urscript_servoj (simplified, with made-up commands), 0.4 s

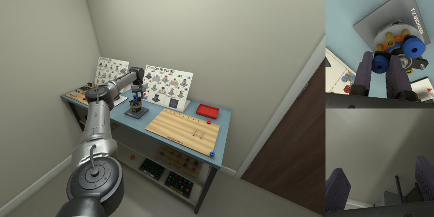R joints -8 112 26 114 -63 96 -148, 377 -427 292, 0 0 -100, 0 -100 0, 94. L joints 83 110 -81 52 91 -93 -137, 86 889 133, 0 0 -100, -98 -20 0, 23. Torso joints 293. Base. Head 84 35. Camera 169 88 580, 9 82 -57, 99 -10 0
right: servoj([-0.1454, 1.9564, 0.4579, 1.9955, -1.0988, 1.6683, -2.5759])
right: rq_move(0)
left: servoj([1.4429, 1.9221, -1.4172, 0.9028, 1.5829, -1.6275, -2.3850])
left: rq_move(193)
set_torso([0.293])
set_base([0.000, 0.000, 0.0000])
set_head([1.4658, 0.6101])

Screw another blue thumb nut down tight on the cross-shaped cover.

left: servoj([1.4321, 1.9216, -1.4153, 0.9025, 1.5906, -1.6232, -2.4815])
left: rq_move(152)
set_base([0.000, 0.000, -0.0002])
